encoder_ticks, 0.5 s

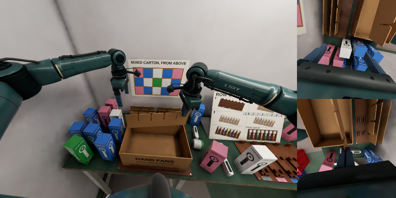R joints 89 35 -82 97 -92 96 -36, 479 -134 237, 4 0 -100, 99 14 4, 2. L joints 102 32 -97 78 100 -91 -45, 543 179 266, 0 0 -100, -100 0 0, 110. Torso joints 420. Base. Head 5 36. Camera 116 8 577, 81 7 -59, 9 -100 0
3060,2444,1113,3157,1002,3141,1638,2,3205,2417,947,2935,3184,1007,1540,110,420,0,0,2048,2105,2459

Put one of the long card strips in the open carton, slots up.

3046,2484,1122,3316,1034,3154,1727,0,3205,2417,947,2936,3184,1007,1540,110,420,0,0,2048,2105,2459
